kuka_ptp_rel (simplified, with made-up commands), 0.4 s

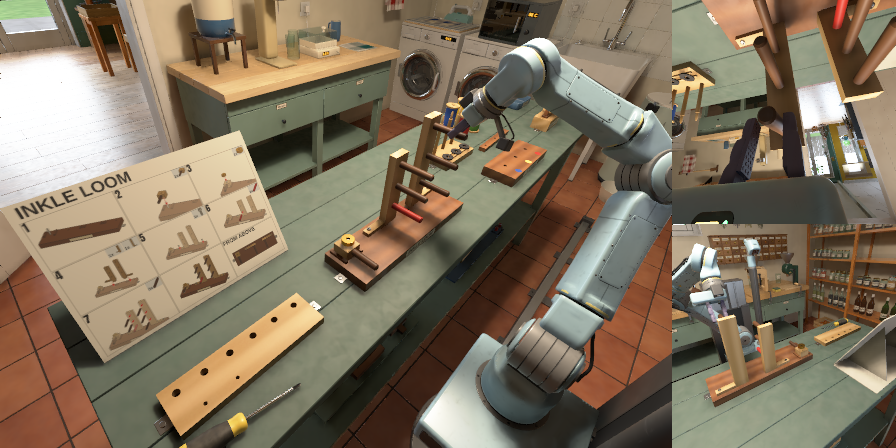R joints 93 43 128 92 -82 101 -5, 443 -151 269, 53 -1 -85, 1 100 -1, 28. Torso joints 275. Camera 140 576 601, 51 -57 -65, -72 -70 5

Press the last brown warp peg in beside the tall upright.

PTP_REL {A1 7.37, A2 -2.64, A3 7.67, A4 -4.78, A5 1.39, A6 8.39, A7 -7.47}
GRIP(67.5)
